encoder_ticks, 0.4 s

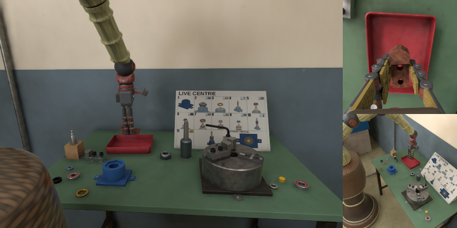R joints -1 48 18 72 0 41 -107, 733 18 846, 0 0 -100, 95 31 0, 31. Torso joints 274. Base. Camera -81 -373 1168, 93 22 -28, 23 -97 -1
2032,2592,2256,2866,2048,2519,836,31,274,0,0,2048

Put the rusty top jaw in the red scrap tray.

2029,2629,2266,2846,2048,2492,839,20,274,0,0,2048
